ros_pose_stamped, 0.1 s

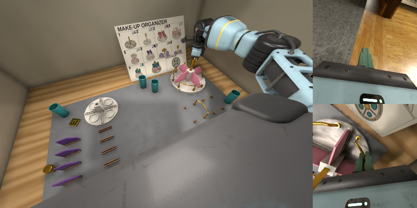R 625 -491 867, 1 0 -100, 74 -67 1, 5. L -161 267 388, -82 0 -57, 0 100 0, 0. Base. Head -25 56. Camera 182 -30 1288, 51 -24 -83, -42 -91 0
right_pose: {position: {x: 0.6245, y: -0.4910, z: 0.8669}, orientation: {x: 0.914, y: 0.407, z: 0.005, w: 0.001}}
right_gripper: {position: 0.0047}
left_pose: {position: {x: -0.1612, y: 0.2674, z: 0.3884}, orientation: {x: -0.003, y: -0.886, z: 0.000, w: 0.463}}
left_gripper: {position: 0.0000}
base: {forward: 0.0000, left: 0.0000, turn_left: 0.000}
head: {pan: -0.437, tilt: 0.977}

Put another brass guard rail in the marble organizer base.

right_pose: {position: {x: 0.6249, y: -0.4901, z: 0.8619}, orientation: {x: 0.914, y: 0.407, z: 0.005, w: 0.000}}
right_gripper: {position: 0.0000}
left_pose: {position: {x: -0.1611, y: 0.2674, z: 0.3884}, orientation: {x: -0.003, y: -0.886, z: 0.000, w: 0.463}}
left_gripper: {position: 0.0005}
base: {forward: -0.0001, left: -0.0001, turn_left: 0.000}
